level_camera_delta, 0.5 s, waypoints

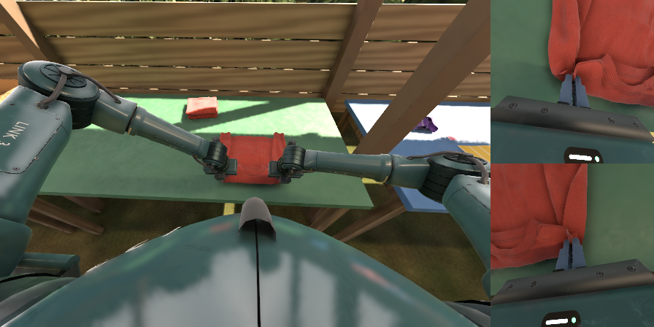R 137 539 362, 2 94 35, 100 0 -5, 4. L -82 540 374, 1 94 34, 100 0 -4, 4. Base. Head 3 52. Camera 573, 0 78 62, 100 0 0

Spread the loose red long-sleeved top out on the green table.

R498500502500501500499 L498500502500502500497 B497499500 E502501
